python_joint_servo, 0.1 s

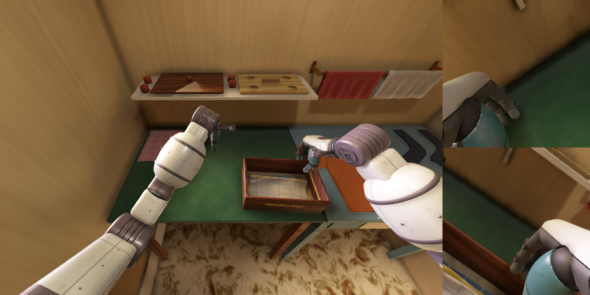R joints 31 50 -10 127 35 -83 34, 608 -326 165, 3 0 -100, 100 0 3, 36, tips 21 30 153, 30 87 155, 6 87 154. L joints 54 9 -30 93 6 -85 30, 806 34 89, 1 1 -100, -100 0 -1, 70, tips 21 -13 153, 30 -103 155, 6 -103 154. Torso joints 494. Base. Head 0 46. Camera 188 -1 682, 70 0 -72, 0 -100 0
right.servo_j([0.544, 0.871, -0.182, 2.225, 0.618, -1.446, 0.595])
right.gripper.move(0.036)
right.move_thumb(0.021, 0.030, 0.153)
right.move_index(0.030, 0.087, 0.155)
right.move_middle(0.006, 0.087, 0.154)
left.servo_j([0.951, 0.163, -0.526, 1.622, 0.099, -1.480, 0.525])
left.gripper.move(0.070)
left.move_thumb(0.021, -0.013, 0.153)
left.move_index(0.030, -0.103, 0.155)
left.move_middle(0.006, -0.103, 0.154)
torso.move(0.494)
base.move(0.000, 0.000, 0.000)
head.move(-0.002, 0.798)

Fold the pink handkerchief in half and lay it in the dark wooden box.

right.servo_j([0.543, 0.870, -0.184, 2.223, 0.617, -1.445, 0.595])
right.move_index(0.030, 0.086, 0.155)
right.move_middle(0.006, 0.086, 0.154)
left.servo_j([0.958, 0.184, -0.539, 1.606, 0.119, -1.460, 0.534])
